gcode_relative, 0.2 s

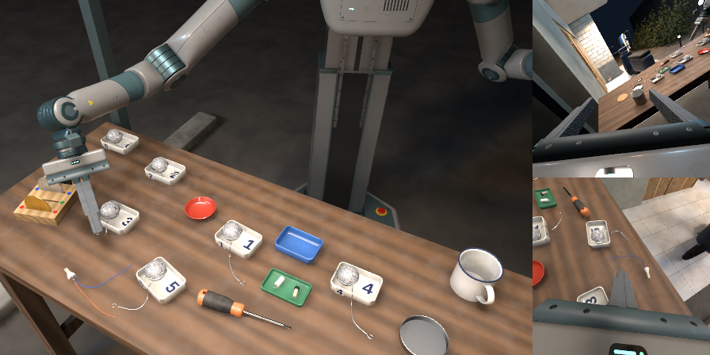R 606 -636 77, 52 29 -80, 50 -87 1, 0. L 415 417 285, 80 -57 -19, -59 -73 -34, 128. Base. Camera 1244 -219 817, -75 -4 -67, -6 100 0

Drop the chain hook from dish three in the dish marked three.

T1 G91 G1 X-33.2 Y9.3 Z26.1 A0.4 B-0.9 C-0.2 S0.0
